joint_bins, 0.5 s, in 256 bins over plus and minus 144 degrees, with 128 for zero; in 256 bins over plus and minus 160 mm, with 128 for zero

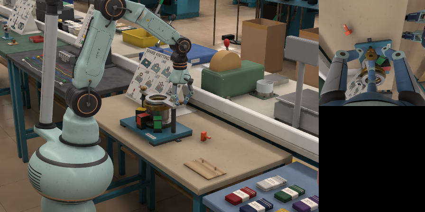R joints 13 6 113 2 53 -153, 388 -89 206, 0 -1 -100, -76 65 0, 23, tips 0 -21 146, 16 9 146, -18 10 146. Torso joints 260. Base. Camera -891 -1615 937, 57 74 -35, 79 -61 0

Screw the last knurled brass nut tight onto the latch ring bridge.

120 128 125 127 131 118 15 128 128 128 128 128 128 128 127 128 128 128 128 128
